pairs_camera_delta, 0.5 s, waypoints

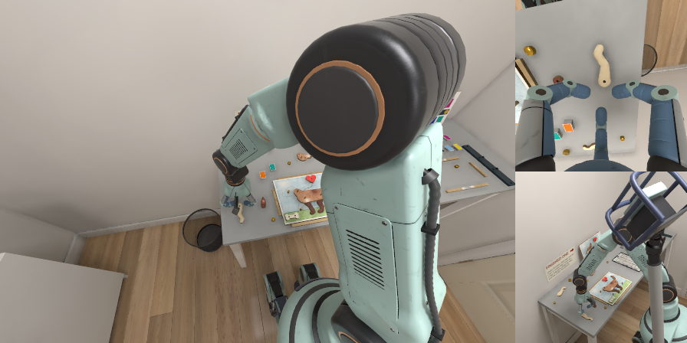R -66 110 663, 1 58 81, -88 -38 28, 35, tips 0 -25 132, 22 13 132, -22 13 132. Base. Camera 665, 0 -58 -81

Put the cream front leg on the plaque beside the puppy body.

position x=-7 y=+32 z=+47 rotation rx=+0.0 ry=-0.3 rz=+0.6 grip=+1 thumb thumb_x=+0 thumb_y=+0 thumb_z=+0 index index_x=+1 index_y=+0 index_z=+0 middle middle_x=+0 middle_y=+0 middle_z=+0 | base forward=+0 left=+0 turn_left=+0.0
